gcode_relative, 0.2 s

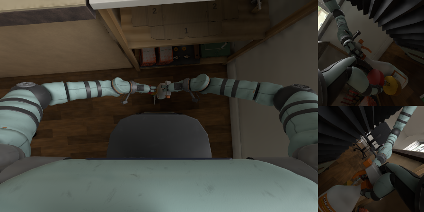R 373 -43 365, 7 39 -92, -5 92 38, 25, tips 14 18 104, 18 54 105, 3 56 105. L 373 56 324, 9 -27 -96, -2 96 -27, 44, tips 14 -11 104, 18 -67 105, 4 -67 105. Base. Head 0 62. Camera 285 0 1036, -1 0 -100, 0 -100 0

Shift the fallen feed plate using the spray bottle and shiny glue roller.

T1 G91 G1 X7.3 Y0.6 Z21.6 A0.0 B0.0 C0.0 S10.2
T2 G91 G1 X8.4 Y-0.3 Z23.0 A0.0 B0.0 C0.0 S28.6
T2 M100 (thumb) -1.1 0.6 0.2
